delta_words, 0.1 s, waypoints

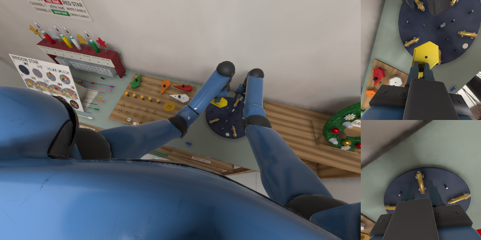R 397 711 511, 0 100 1, 84 0 -55, 38. L 215 604 446, 10 99 7, 5 6 -100, 16. Base. Camera 761, 0 89 45, 100 0 0

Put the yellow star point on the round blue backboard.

R right 1 up 24 open 1 L right 14 down 8 near 5 tipaway 2 close 16 B500501500
